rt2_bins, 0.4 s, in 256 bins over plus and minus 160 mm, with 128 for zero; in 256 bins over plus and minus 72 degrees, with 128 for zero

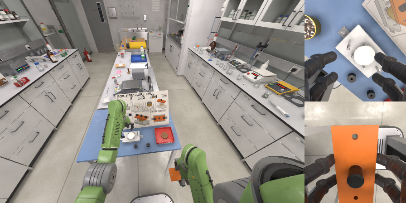R 239 -192 74, 0 0 -100, -100 0 0, 53, tips 19 -34 146, 18 35 146, -18 35 146, -18 -34 146. L 521 129 113, 1 0 -100, 70 -71 1, 56, tips 19 36 146, 18 -36 146, -18 -36 146, -18 36 146. Base. Camera 115 -12 762, 73 -9 -68, -12 -99 0

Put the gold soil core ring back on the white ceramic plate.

0 128 128 128 128 128 128 178 128 128 128 128 128 128 128 128 128 128 128 128 102 200 126 128 128 128 139 128 128 128 128 128 128 128 128 128 128 128 128 128 128 128
